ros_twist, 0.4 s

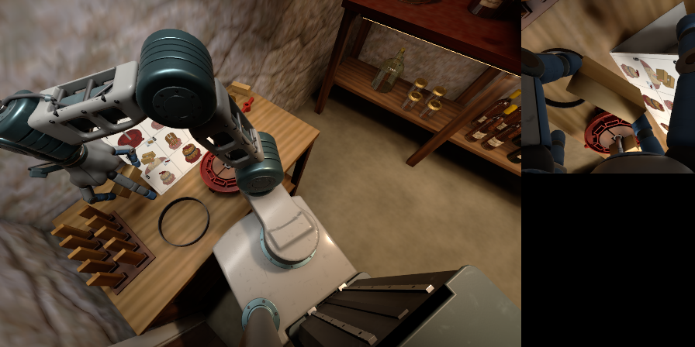R 419 315 209, 11 -10 -99, 50 -85 14, 84, tips 0 -50 157, 98 0 156, 0 52 157, -98 0 156. Base. Camera -5 130 738, 40 -25 -88, -52 -85 0

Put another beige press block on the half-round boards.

twist: {linear: {x: -0.046, y: -0.252, z: -0.050}, angular: {x: 0.19, y: 0.31, z: 0.65}}
gripper: {position: 0.068}
thumb: {thumb_x: 0.000, thumb_y: -0.003, thumb_z: 0.000}
index: {index_x: -0.003, index_y: 0.000, index_z: 0.000}
middle: {middle_x: 0.000, middle_y: -0.002, middle_z: -0.002}
ring: {ring_x: 0.000, ring_y: 0.000, ring_z: 0.000}
cmd_vel: {linear: {x: 0.000, y: 0.000}, angular: {z: 0.000}}
